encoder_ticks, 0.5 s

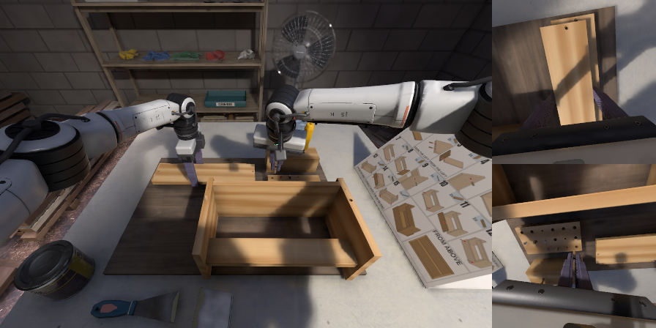R joints 100 18 -109 79 -96 72 -102, 595 -98 110, 30 -8 -95, 26 97 0, 6. L joints 87 12 -104 38 -80 78 -65, 631 176 40, 0 0 -100, 100 0 0, 90. Torso joints 314. Base. Head 0 43. Camera 153 0 529, 73 0 -68, 0 -100 0
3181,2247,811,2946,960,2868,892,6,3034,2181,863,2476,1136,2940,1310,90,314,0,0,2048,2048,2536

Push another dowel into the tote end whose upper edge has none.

3300,2402,851,3119,1048,2997,876,0,3034,2181,863,2476,1136,2940,1310,79,314,0,0,2048,2049,2536
